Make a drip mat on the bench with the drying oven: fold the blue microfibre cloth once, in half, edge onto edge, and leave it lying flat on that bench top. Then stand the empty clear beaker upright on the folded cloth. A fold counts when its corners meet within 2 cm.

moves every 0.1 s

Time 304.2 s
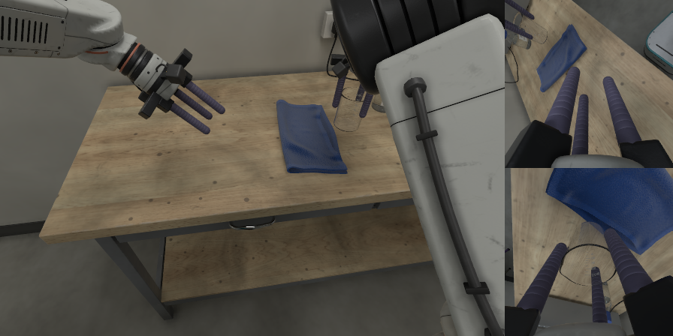C546 R565598399500600499401500513069e534516307 L482584367571571501466535413044e411506276

R455507514500489501500e500507506
R461509513501489500500e502508507
R467511511501490500500e502509508
R475512508501492501500
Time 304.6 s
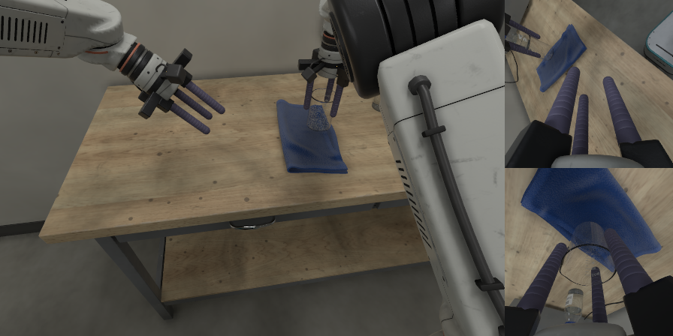C546 R550602404501600500400501499069e534518309 L482584366571571501466535413044e411506276

R483514505500494501500
R491514502
R496511500
R498505499
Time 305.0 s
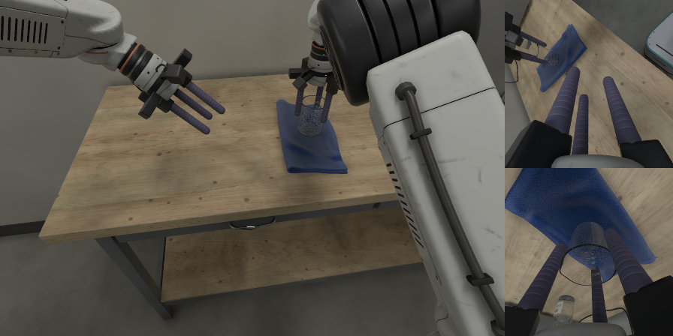C546 R545608406500600499400500494069e532521311 L482584366571571501466535413044e411506276

hold
hold
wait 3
R502499498
hold
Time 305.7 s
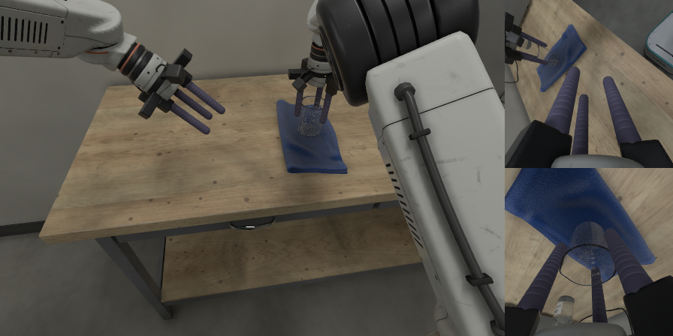C546 R545609406500600499400500494069e532521311 L482584366571571501466535413044e411506276

hold
hold
R500500499501500500500
R500502499
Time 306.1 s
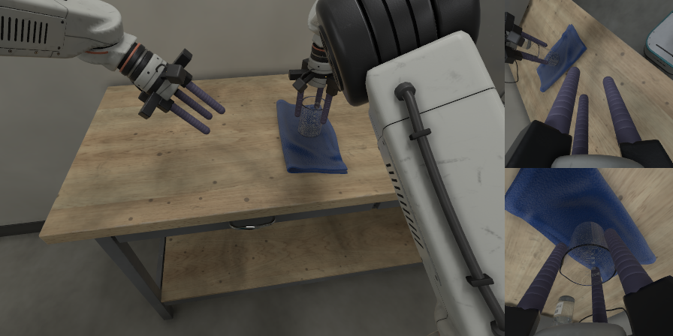C546 R545609406500600500400500494069e532521311 L482584366571571501466535413044e411506276

R501503498e505502503
R501504499e507502504
R501503499e506503504
R499503499e503504504
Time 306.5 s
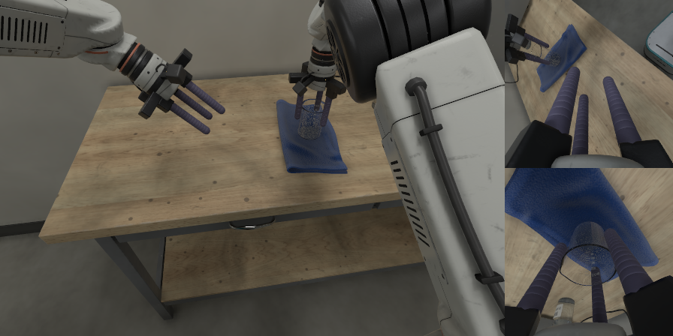C546 R545611406500600500400500494069e534520311 L482584366571571501466535413044e411505276

R500503499
R500503499
R500503499
R500504499
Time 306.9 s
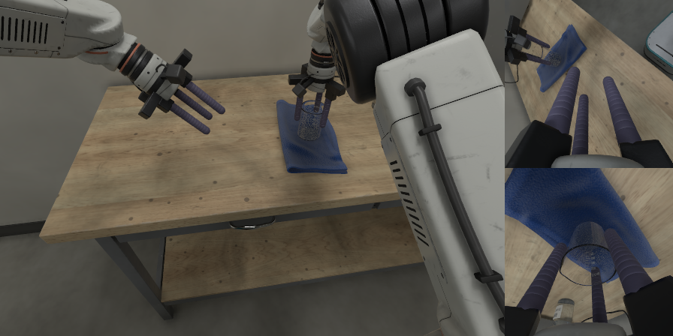C546 R545612406500600500400500494069e534521312 L482584367571571501466535413044e411506277

R500505499
R500499499
hold
hold
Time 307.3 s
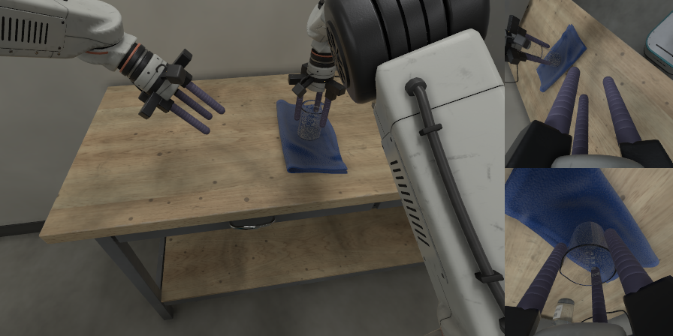C546 R545612406500600500400500494069e534521311 L482584367571571501466535413044e411506277

hold
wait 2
R500500499500500500529
hold
hold
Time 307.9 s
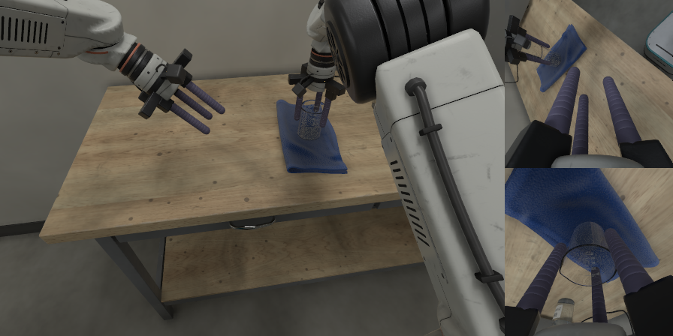C546 R545612406500600500400500494076e534521311 L482584367571571501466535413044e411506276

hold
R501499498
hold
R500498499
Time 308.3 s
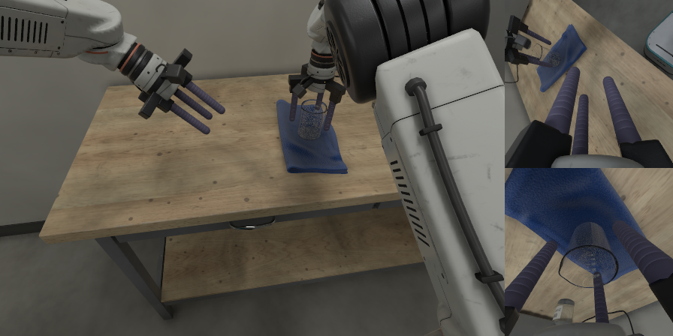C546 R545612406500600500400500494098e534521311 L482584366571571501466535413044e411506276

R500494499
R500488499
R500480498
R501473498
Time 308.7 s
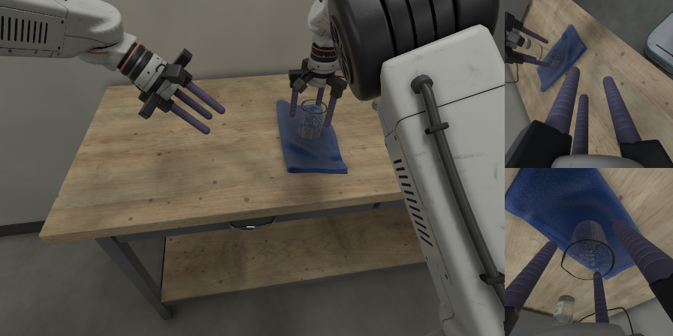C546 R545607406500600500400500494098e535519310 L482584366571571501466535413044e411506276

R501464497
R501458495
R501456491
R501460486e500488488
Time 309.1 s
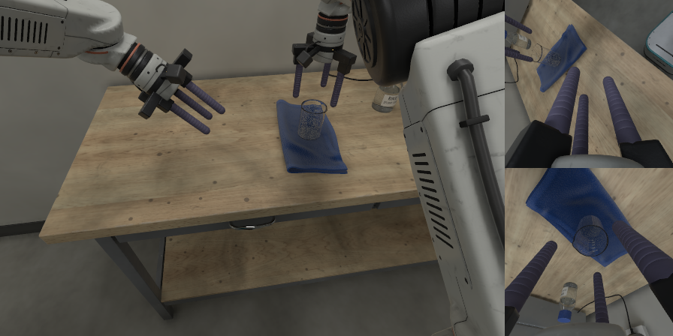C546 R545590404500600500400500494098e537513306 L482584366571571501466535413044e411506276

R502470481
R502481480
R502490482
R502496486
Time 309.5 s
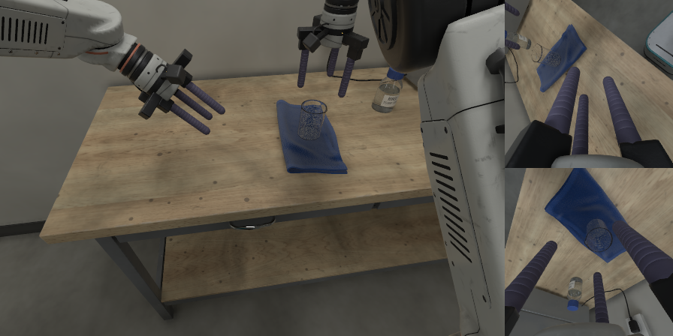C546 R546581398500600501400500494098e535507298 L482584367571571501466535413044e411506277

R501499492
hold
hold
hold
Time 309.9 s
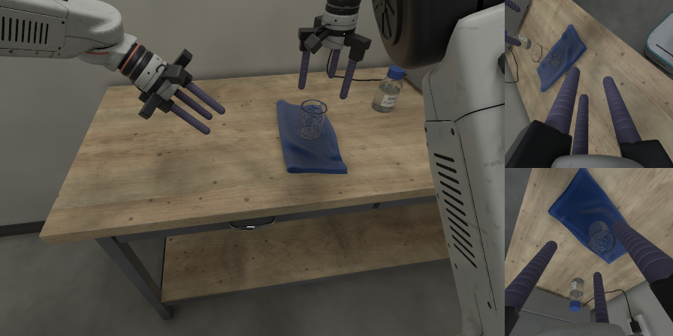C546 R546581395500600500400500494098e535506297 L482584367571571501466535413044e411506277

hold
hold
hold
hold
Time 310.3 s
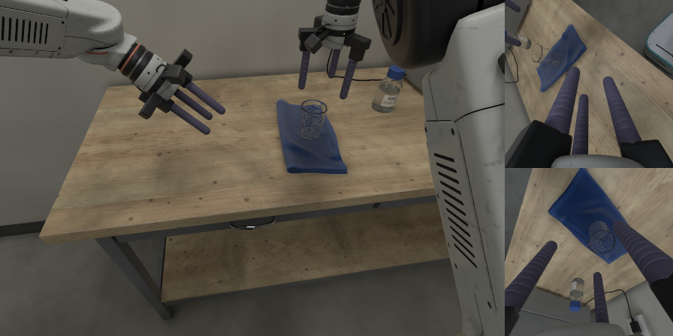C546 R546581395500600500400500494098e535506297 L482584367571571501466535413044e411506277

hold
hold
hold
hold
